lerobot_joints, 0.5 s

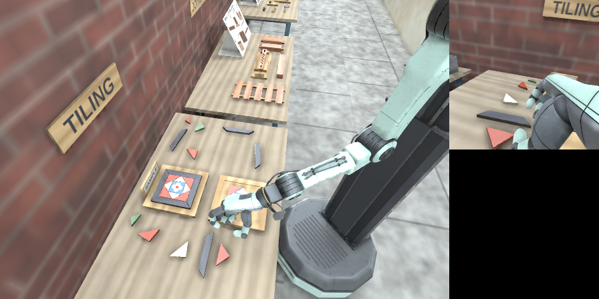R joints 4 1 90 -22 -38 63, 669 -58 77, 49 20 -85, 64 -74 20, 29, tips 22 23 129, 22 89 131, 8 53 89, -13 49 80. Torso joints 779. Base. Camera 861 268 894, -34 -59 -74, -87 49 0
{"j1.pos": 3.9, "j2.pos": 1.1, "j3.pos": 90.1, "j4.pos": -21.8, "j5.pos": -38.0, "j6.pos": 63.0, "grip.pos": 25, "thumb_x.pos": 22.5, "thumb_y.pos": 23.3, "thumb_z.pos": 129.0, "index_x.pos": 22.2, "index_y.pos": 89.5, "index_z.pos": 131.0, "middle_x.pos": 8.1, "middle_y.pos": 52.8, "middle_z.pos": 89.5, "ring_x.pos": -13.3, "ring_y.pos": 48.5, "ring_z.pos": 79.7, "t1.pos": 779.5, "forward.pos": 0.0, "left.pos": 0.0, "turn_left.pos": 0.0}

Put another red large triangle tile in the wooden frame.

{"j1.pos": 2.8, "j2.pos": 12.4, "j3.pos": 75.7, "j4.pos": -7.9, "j5.pos": -47.0, "j6.pos": 43.5, "grip.pos": 25, "thumb_x.pos": 22.4, "thumb_y.pos": 23.1, "thumb_z.pos": 129.0, "index_x.pos": 22.3, "index_y.pos": 89.5, "index_z.pos": 130.9, "middle_x.pos": 8.1, "middle_y.pos": 52.8, "middle_z.pos": 89.6, "ring_x.pos": -13.2, "ring_y.pos": 48.5, "ring_z.pos": 79.8, "t1.pos": 779.5, "forward.pos": 0.0, "left.pos": 0.0, "turn_left.pos": 0.0}
